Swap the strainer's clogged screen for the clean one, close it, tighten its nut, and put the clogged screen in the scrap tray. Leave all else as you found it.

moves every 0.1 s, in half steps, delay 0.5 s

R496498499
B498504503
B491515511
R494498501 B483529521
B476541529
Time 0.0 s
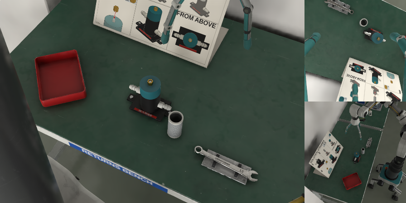C556 R529636390499600500419500558175t500404700i583548700m417548700e578578314

B473548534
B472547535
B475540531
B482529523
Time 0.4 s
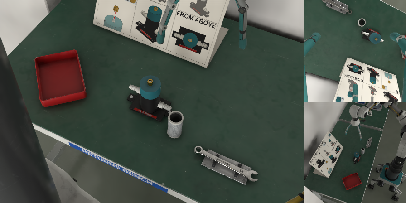C556 R524636390498600500418499557175t500404700i583548700m417548700e575578316

B491514512
hold
hold
hold
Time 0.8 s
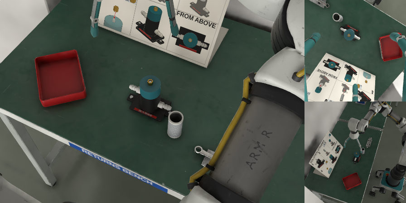C556 R486636398500600499412500548175t500404700i583548700m417548700e548578328

hold
hold
hold
hold
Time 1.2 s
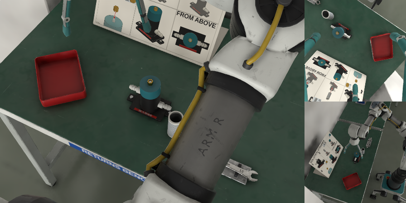C556 R477636399500600499411500546175t500404700i583548700m417548700e539578330

hold
hold
R515510493500510500500t500501500i499500500m501500500 B500500500
R531524488500524500500t500507500i494497500m506497500
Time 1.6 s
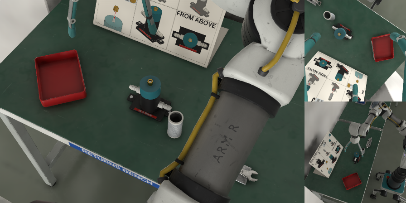C556 R479636398499600500411499546175t500404700i583548700m417548700e539578330

R546540483500556500500t500512500i490494500m510494500
R552550481500586500500t500511500i490494500m510494500e545502465
R552552481500610500500t500511500i491494500m509494500e540494461
R545550482500622500500t500511500i490494500m509494500e532488464
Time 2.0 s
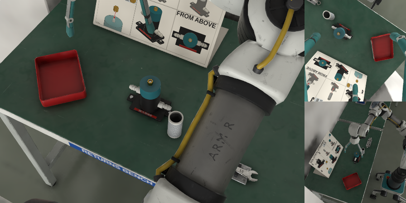C556 R478636398499600500411500546175t500404700i583548700m417548700e538578330

R536548485500626500500t500511500i491495500m509495500e523488470
R531548488501626499500t500511500i490495500m510495500e516486474
R527548490501626499500t500511500i490495500m510495500e511488480
R522548491500626500500t500511500i490494500m510495500e507486481
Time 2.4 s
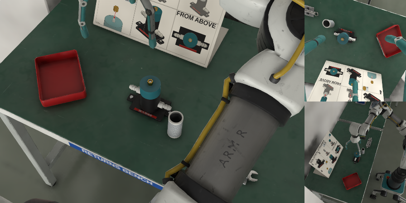C556 R486642396499600500431500572154t500417700i572542700m428542700e544579327

R520550491500626500500t500511500i490494500m510494500e503486486
R517554491500626500500t500511500i490494500m510494500e500486489
R515558493500626500500t500511500i490494500m510494500e498488493
R514564494500624500500t500511500i490494500m510494500e497492497
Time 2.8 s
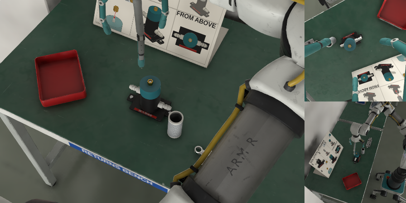C556 R492651394500600500494500600126t500431700i560535700m440535700e548577321

R510568496500612500500t500512500i490494500m510494500e494496503
R507570496500594500500t500512500i490494500m510494500e495504509
R503560497500564500500t500512500i489494500m510494500e496508510
R500550497500538500500t500512500i489494500m511494500
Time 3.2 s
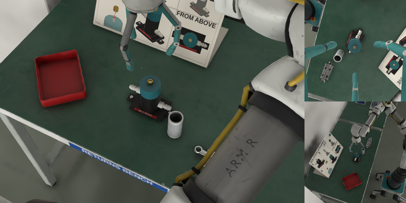C556 R496661392500600500568500574093t500448700i546527700m454527700e549573318

R499530499t500513500i489494500m511494500
Rt500512500i489494500m511494500
R497502500501502499500t500506500i495497500m505497500
Rt500503500i496497500m505497500
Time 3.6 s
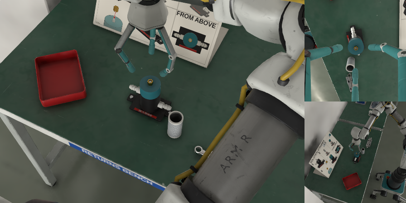C556 R498671392500600499595500530067t500461700i535520700m465520700e548572319

Rt500506498i494496498m507496498
Rt500501500i498499500m502498500
R499504499500494500500
R499512499500482500500m498501501
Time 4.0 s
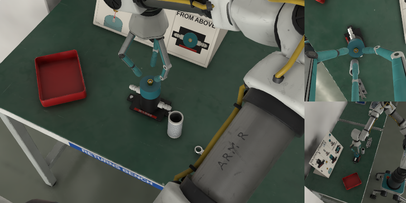C556 R498676392500600499598500519034t500478700i520512700m479512700e547574320

R500520500500472500500t500499500
R500522500500464500500
R500524500500460500500
R499524499500458500500
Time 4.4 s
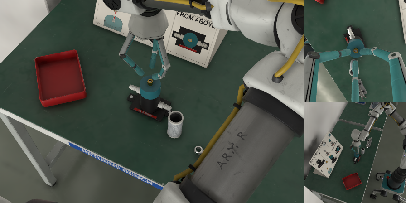C556 R498676392500600500598500519026t500480699i517510699m483510699e547573320

R499526499500464500500
R497528497e504516507
R497526500
R496522499
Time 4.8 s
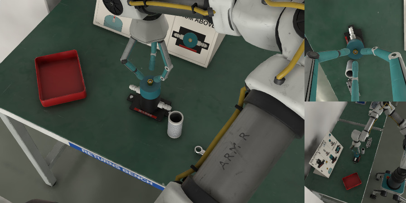C556 R499679392500600500594500533029t500479700i518511700m482510700e548576321

R497514500
hold
hold
hold
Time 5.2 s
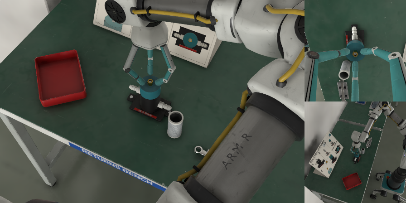C556 R499685392500600500586500550029t500479700i518511700m482510700e550580322

hold
hold
R496498499
R496496499
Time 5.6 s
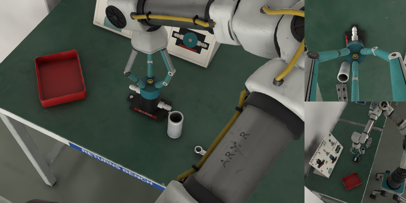C556 R499687392500600500586500550029t500479700i518511700m482510700e550581323

hold
R496496499
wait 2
R496496499500498500500t500501500i499499500m501500500
R497496497500496500500t500509497i489493496m511494496
Rt500502500i498499500m502499500
R499496499t500505499i493496498m506496498
Rt500513496i483490494m517490494
Rt500524491i471483486m529483486
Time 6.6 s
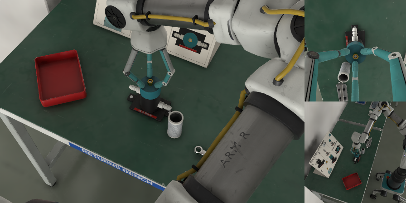C556 R499686392500600500586500550029t500479700i518511700m482510700e550581323

R496498499t500496502i505503502m495503502
Rt500488505i509506504m491506504
Rt500486506i512508505m489507505
Rt500499501i498499500m502499500
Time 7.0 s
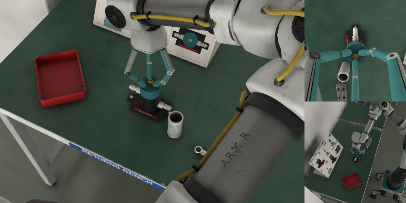C556 R499686392500600500586500552016t500484698i512507698m488507698e550581323

Rt500509497i487493496m512493496
Rt500504499i496498499m503498499
Rt500503501
hold
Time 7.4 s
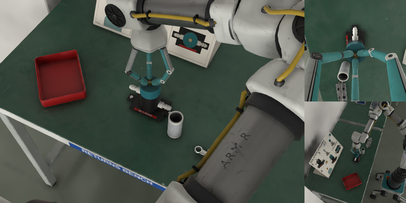C556 R498686392500600500586500552018t500485699i513507699m487508699e550580323

Rt500504500
Rt500506500
hold
Rt500503499i496497499m504498499
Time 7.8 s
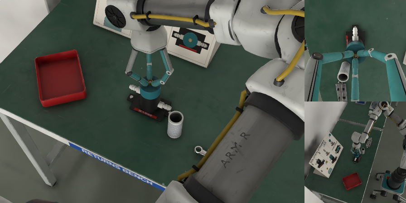C556 R498686392500600500586500552013t500488700i511507699m488507699e550581323

Rt500507497i491494497m509495497
Rt500510495i486492495m514492495
Rt500511495
R497498500501476499500i488493495m512493495
R497498500501434499500t500510496
R499496499500392500500e518530501
R500496500500368500500
R499496499500358500500i490491495m513496495e520532500
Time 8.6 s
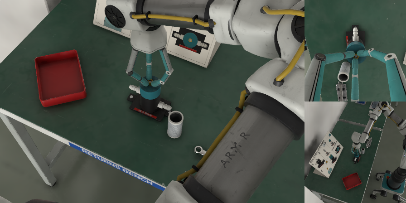C556 R498686392500600500586501552008t500492700i510506699m489506699e550581323

R497498500500356500500
R497496500500354500500
R496496502500356500500e513532504
R496496502500356500500
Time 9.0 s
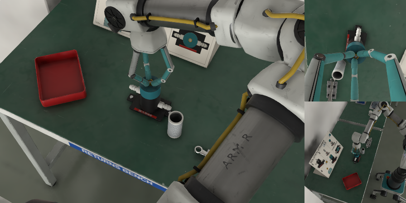C556 R498686392500600500568500574008t500492699i509507699m488504699e551583323

R496496502501356499500
R496496502501354499500e511526500
R494496500500354500500
R493496502500354500500
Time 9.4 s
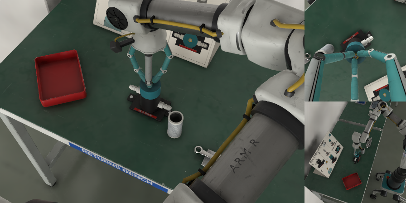C556 R499686391500600500484500599008t500491699i509506699m489504699e555590323

R493496502500356500500t500510497i491492496e511528503
R492496500500356500500
R493496499500356500500e508522500
R493498499500356500500
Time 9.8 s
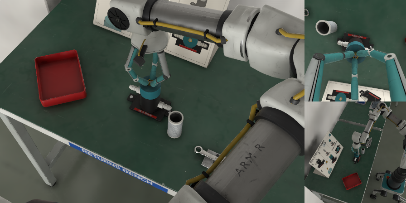C556 R499686391500600500423500564008t500491699i509505699m489504699e557593323

R493498499500354500500t500511496i489494496m510496497e506518500
R493496499500354500500
R494496497500354500500m509494497
R493498496500356500500t500512496i488494495m509494496e506520500
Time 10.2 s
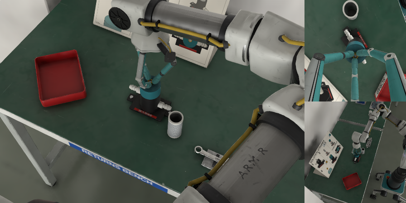C556 R499686392500600500402500478008t500490700i510504699m490504698e558598323

R494498497500356500500t500511496
R494498497501356499500
R494498497500354500500e504520501
R494496497500378500500
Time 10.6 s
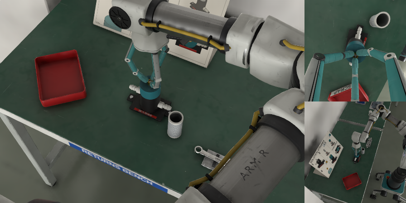C556 R499686392500600500441500420008t500490699i511504699m490505699e559600324

R494498497499422499500
hold
hold
Rt500511496i489492495m509493496
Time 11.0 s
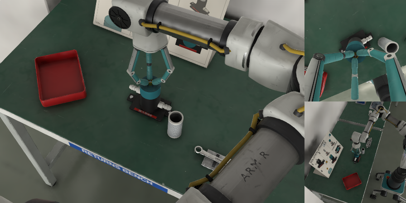C556 R499686392500600500517500402008t500491699i511504699m490504698e559604324

hold
Rt500508497i491494496m507494497
R497496497500504500500t500503499i497498499m502498499
R497496497500510500500t500499500i500501500m500501500
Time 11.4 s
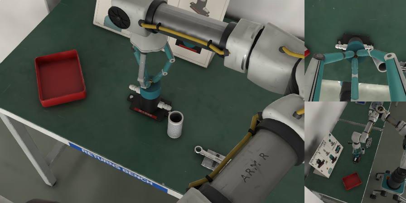C556 R499686392500600500565500424008t500491699i510505699m490505698e560605324

R497496497500528500500t500499500i501501500m499501500
R497498497500552500500t500498500i501501500m498501500
R496498499500588500500t500498500i502501500m497501500e500490497
R497498500500616500500t500497500i503502500
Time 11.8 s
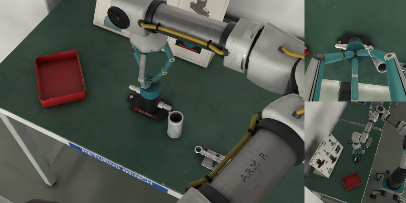C556 R499686392500600500566500425009t500491699i511504699m490505699e560605324

R497498500500636500500m499501500
R499498499500644500500t500498500i501501500e497482497
R499498499501648499500t500498500i499501500m500501500
R497496500501648499500t500498500i499501500m499501501
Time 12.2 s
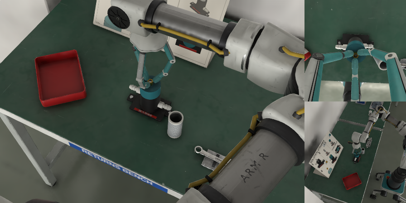C556 R499686392500600500556500417012t500488700i513505699m489506699e560605324

R496498499500648500500e497480497
R497498500500648500500
R499498499500648500500m500501500
R499498499500648500500e494478497
